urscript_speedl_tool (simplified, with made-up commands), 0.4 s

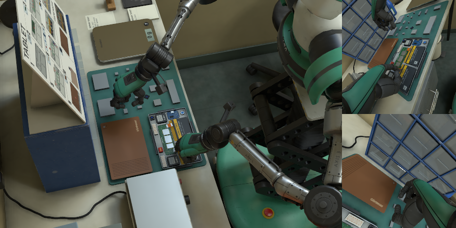R -117 1309 951, 0 100 0, -97 0 -24, 9, tips 17 29 106, 18 64 108, 6 43 74, -10 41 66, -22 40 59. L 89 1342 792, 12 99 -4, 93 -13 -34, 0, tips 32 -78 94, 28 -110 121, 5 -41 64, -10 -38 59, -22 -37 55. Base. Camera 1370, 1 82 58, 100 -1 0

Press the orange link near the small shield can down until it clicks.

right: speedl(in_tool([0.000, 0.000, 0.000, 0.00, 0.00, 0.00]), a=5)
right: rq_move(231)
right: set_thumb([0.000, 0.000, 0.000])
right: set_index([0.000, 0.000, 0.000])
right: set_middle([0.000, 0.000, 0.000])
right: set_ring([0.000, 0.000, 0.000])
right: set_little([0.000, 0.000, 0.000])
left: speedl(in_tool([0.000, 0.003, -0.016, -0.01, 0.00, 0.01]), a=5)
left: rq_move(255)
left: set_thumb([0.000, 0.000, 0.000])
left: set_index([0.000, 0.000, 0.000])
left: set_middle([0.000, 0.000, 0.000])
left: set_ring([0.000, 0.000, 0.000])
left: set_little([0.000, 0.000, 0.000])
set_base([0.000, 0.000, 0.000])
